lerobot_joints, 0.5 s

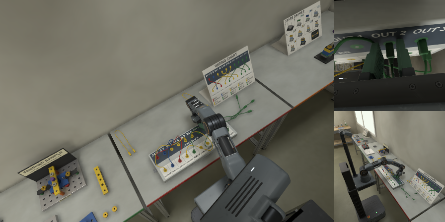R joints 14 66 60 -11 85 164, 535 -154 65, -54 -7 -84, 12 -99 0, 24. Torso joints 581. Base. Camera -36 318 1287, 55 -22 -81, -53 -83 -13
{"j1.pos": 13.8, "j2.pos": 65.8, "j3.pos": 60.2, "j4.pos": -11.3, "j5.pos": 85.4, "j6.pos": 163.5, "grip.pos": 25, "t1.pos": 581.4, "forward.pos": 0.0, "left.pos": 0.0, "turn_left.pos": 0.0}

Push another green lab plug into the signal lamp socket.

{"j1.pos": 13.3, "j2.pos": 65.6, "j3.pos": 54.0, "j4.pos": -12.2, "j5.pos": 91.6, "j6.pos": 160.1, "grip.pos": 34, "t1.pos": 581.5, "forward.pos": 0.0, "left.pos": 0.0, "turn_left.pos": 0.0}
